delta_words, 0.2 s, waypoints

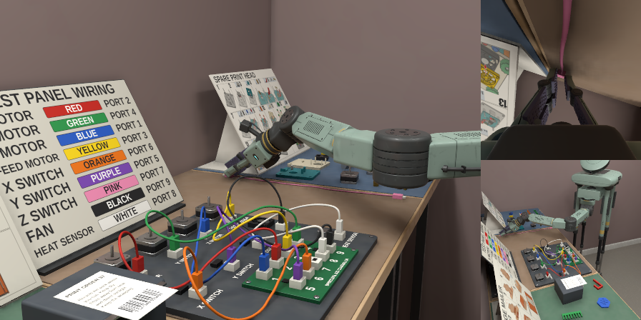R -21 325 1356, -63 56 53, -43 31 -85, 13. Base. Camera 1199, 0 22 98, 100 0 0

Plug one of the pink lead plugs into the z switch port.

R left 8 up 27 tipnear 3 tipright 4 close 6 B500500500
